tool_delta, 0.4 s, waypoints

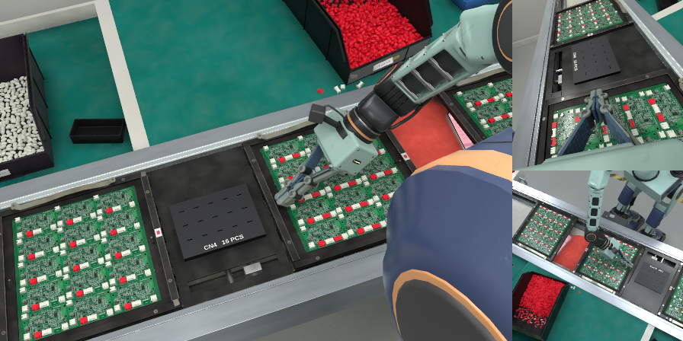R 8 841 607, -67 71 -22, -31 0 95, 0. Base. Camera 898, -4 78 62, 100 6 0

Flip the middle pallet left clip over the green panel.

R500503500500499500500 B500500500
